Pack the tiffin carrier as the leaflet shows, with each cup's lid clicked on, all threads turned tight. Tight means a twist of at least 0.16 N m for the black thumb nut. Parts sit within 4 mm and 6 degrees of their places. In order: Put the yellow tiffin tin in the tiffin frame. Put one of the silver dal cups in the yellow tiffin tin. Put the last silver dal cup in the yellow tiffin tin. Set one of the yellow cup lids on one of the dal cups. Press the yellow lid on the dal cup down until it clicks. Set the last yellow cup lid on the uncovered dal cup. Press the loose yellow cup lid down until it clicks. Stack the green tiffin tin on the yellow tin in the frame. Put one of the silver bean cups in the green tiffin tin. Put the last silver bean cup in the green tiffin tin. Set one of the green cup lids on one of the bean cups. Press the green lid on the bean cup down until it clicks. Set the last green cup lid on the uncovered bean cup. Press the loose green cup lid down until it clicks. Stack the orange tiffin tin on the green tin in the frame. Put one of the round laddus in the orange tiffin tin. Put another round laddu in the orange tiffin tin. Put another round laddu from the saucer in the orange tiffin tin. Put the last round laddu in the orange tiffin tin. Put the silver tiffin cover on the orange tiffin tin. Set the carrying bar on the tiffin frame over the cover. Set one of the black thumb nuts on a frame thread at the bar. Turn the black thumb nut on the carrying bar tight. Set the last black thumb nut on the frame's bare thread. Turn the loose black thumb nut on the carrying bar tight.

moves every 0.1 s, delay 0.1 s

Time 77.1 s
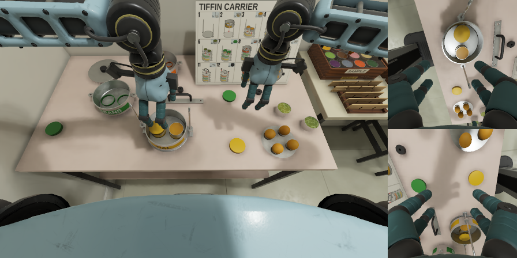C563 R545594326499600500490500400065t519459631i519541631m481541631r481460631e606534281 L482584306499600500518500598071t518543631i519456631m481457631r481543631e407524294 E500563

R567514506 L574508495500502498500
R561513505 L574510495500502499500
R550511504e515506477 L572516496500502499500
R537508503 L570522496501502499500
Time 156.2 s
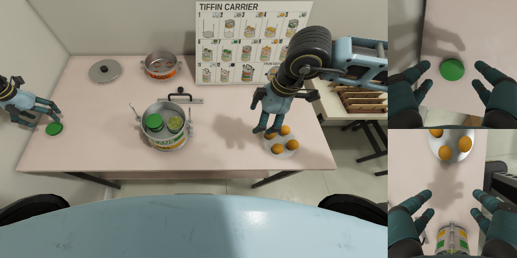C563 R546600309500600500491500400065t519459631i519541631m481541631r481459631e613538273 L358626325500600500596500528071t518544632i519457631m481457631r481544631e371547253 E500563

L501522499501501500500
L501524499
L501522499
L501518499e502501510
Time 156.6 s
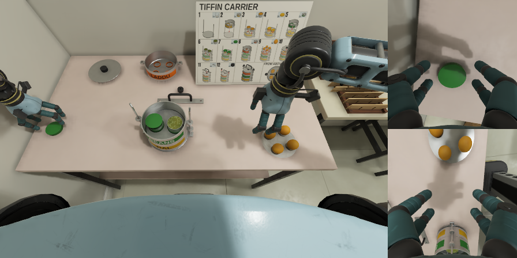C563 R546600309500600500492500400065t519459631i519541631m481541631r481459631e613538273 L358634325500600500596500527071t518544632i519457631m481457631r481544631e372549255 E500563

L501511499
hold
hold
Lt500495500i500507500m500506500r500495500
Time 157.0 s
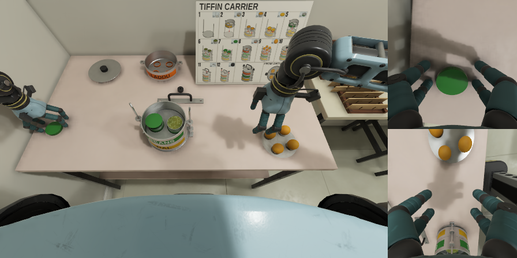C563 R546600309500600500492500400065t519459631i519541631m481541631r481459631e613538273 L358636325500600500596500527071t518544632i519457631m481457631r481544631e372548257 E500563

Lt500489499i500513500m500512500r500489499
Lt500489500m500512500r500489500
Lt500499500i500502500m500502500r500498500
Lt500491499i500515498m500516498r500484498
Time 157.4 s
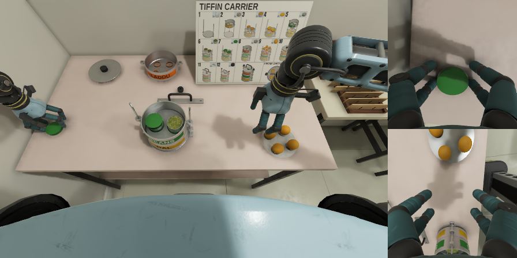C563 R546600309500600500491500400065t519459631i519541631m481541631r481459631e613538273 L358636325500600500596500527050t518534631i519467631m481465631r481537631e372548257 E500563

Lt500478493i500534488m500536488r500463488
Lt500465486i500550473m500553473r500447473
Li500538477m500552472r500448473
Lt500516506i500475509m500504500r500495500
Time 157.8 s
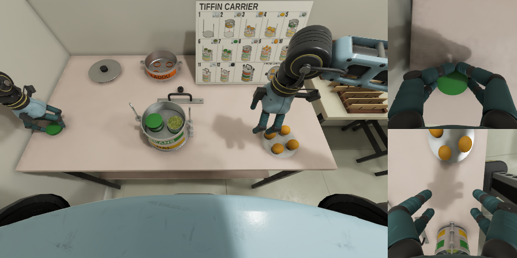C563 R546600309500600500492500400065t519459631i519541631m481541631r481459631e613538273 L358636325500600500596500527000t518510624i519501619m481467631r481534631e372548257 E500563

Lt500520507i500469512m500505500r500494500
Lt500517506m500506500r500493500
Lm500508500r500491500
Lm500510499r500489499
